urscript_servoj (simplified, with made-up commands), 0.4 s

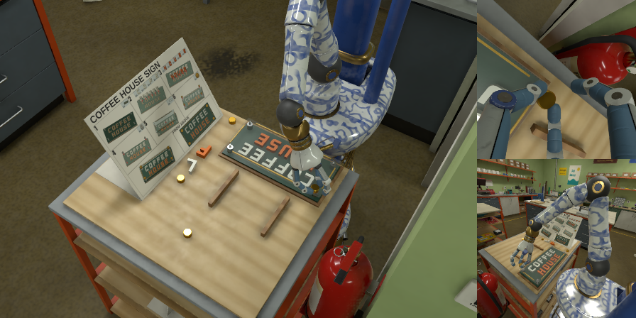R joints 35 16 49 123 25 37 -19, 437 179 91, 9 49 -87, 97 16 19, 32, tips 0 -22 150, 25 14 147, -19 7 146. Torso joints 485. Base. Camera 1220 398 1209, -53 -33 -79, -54 84 1
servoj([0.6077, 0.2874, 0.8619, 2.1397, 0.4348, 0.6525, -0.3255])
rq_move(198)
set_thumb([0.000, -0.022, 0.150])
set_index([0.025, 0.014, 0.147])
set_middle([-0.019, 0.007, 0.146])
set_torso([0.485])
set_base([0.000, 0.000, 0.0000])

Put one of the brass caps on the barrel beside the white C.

servoj([0.6444, 0.2607, 0.8894, 2.1922, 0.4778, 0.6576, -0.3796])
rq_move(226)
set_thumb([0.000, -0.013, 0.146])
set_middle([-0.007, -0.006, 0.139])
